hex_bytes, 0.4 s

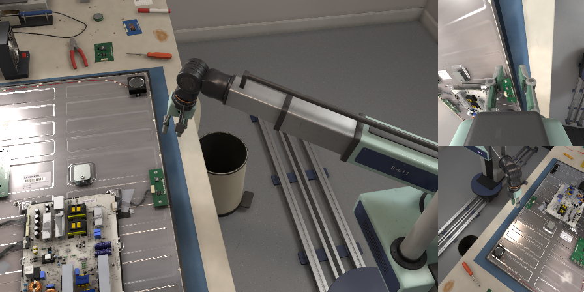R -93 1047 945, -26 96 4, 96 26 1, 31. Camera 1976, 3 76 65, 100 -4 0

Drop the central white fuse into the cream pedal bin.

3A95E97B974E7CA75DBB5
